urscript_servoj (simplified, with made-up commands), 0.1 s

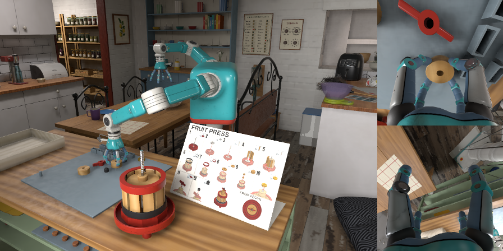R joints 103 78 -82 115 -67 90 147, 394 -280 319, 0 0 -100, 0 100 0, 126, tips 0 -73 123, 72 0 123, 0 72 123, -72 0 123. L joints 59 74 -80 92 -93 64 -25, 448 434 32, 1 0 -100, 55 -83 0, 47, tips 0 30 123, 30 0 123, 0 -30 123, -30 0 123. Torso joints 514. Base. Camera -94 1620 632, 15 -94 -31, -99 -15 0
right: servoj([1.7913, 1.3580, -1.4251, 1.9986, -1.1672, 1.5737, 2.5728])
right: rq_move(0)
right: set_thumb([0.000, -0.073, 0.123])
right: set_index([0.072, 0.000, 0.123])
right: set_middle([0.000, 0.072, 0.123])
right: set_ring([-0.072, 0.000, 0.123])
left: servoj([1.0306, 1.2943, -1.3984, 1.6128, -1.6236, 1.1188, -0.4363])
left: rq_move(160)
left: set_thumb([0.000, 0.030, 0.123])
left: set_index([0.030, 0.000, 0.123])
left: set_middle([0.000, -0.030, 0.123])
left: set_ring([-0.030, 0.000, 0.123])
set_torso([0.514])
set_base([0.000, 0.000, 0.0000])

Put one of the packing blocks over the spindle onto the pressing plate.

left: servoj([1.0405, 1.3062, -1.3932, 1.6270, -1.6168, 1.1318, -0.4336])
left: rq_move(190)
left: set_thumb([0.000, 0.015, 0.117])
left: set_index([0.009, 0.000, 0.115])
left: set_middle([0.000, -0.008, 0.114])
left: set_ring([-0.008, 0.000, 0.114])
set_base([0.000, 0.000, 0.0003])
